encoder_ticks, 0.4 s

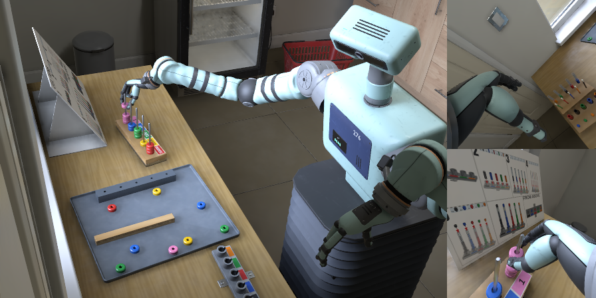R joints 22 51 23 74 49 -70 78, 543 -653 108, 49 16 -85, 36 -93 3, 12, tips 13 21 105, 13 55 106, 6 37 55. L joints 5 104 45 111 134 -108 66, 404 388 426, 0 0 -100, -100 0 0, 81, tips 13 10 103, 18 -89 104, 3 -90 105. Torso joints 208. Base. Camera 889 870 1137, -34 -71 -62, -92 39 6
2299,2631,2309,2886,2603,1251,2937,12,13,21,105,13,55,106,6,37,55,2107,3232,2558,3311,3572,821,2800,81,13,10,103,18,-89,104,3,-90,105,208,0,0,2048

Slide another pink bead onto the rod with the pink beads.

2291,2610,2299,2860,2574,1306,2917,0,14,28,104,14,48,104,6,37,55,2107,3232,2558,3311,3572,821,2800,81,13,10,103,18,-89,104,3,-90,105,208,0,0,2048
